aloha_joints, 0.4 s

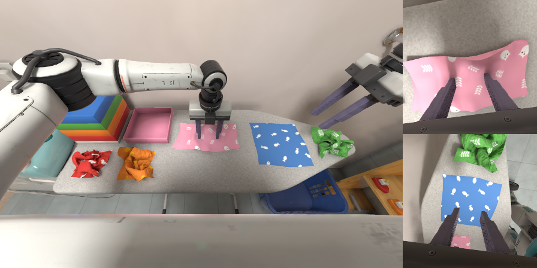R joints 124 74 -119 99 -67 87 -67, 424 -374 1030, 0 25 -97, -100 0 0, 45. L joints 88 6 -98 82 -91 81 -105, 453 -28 894, 0 -1 -100, -2 -100 1, 62. Torso joints 387. Base. Head 0 55. Camera 142 0 1345, 57 0 -82, 0 -100 0
[1.538, 0.111, -1.717, 1.429, -1.584, 1.410, -1.838, 0.48, 2.171, 1.296, -2.073, 1.724, -1.173, 1.524, -1.175, 0.35, 0.387, 0.000, 0.000, 0.000, 0.001, 0.959]

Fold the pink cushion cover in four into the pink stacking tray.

[1.562, 0.108, -1.699, 1.426, -1.557, 1.445, -1.843, 0.44, 2.171, 1.297, -2.073, 1.725, -1.173, 1.524, -1.176, 0.35, 0.387, 0.000, 0.000, 0.000, -0.001, 0.958]
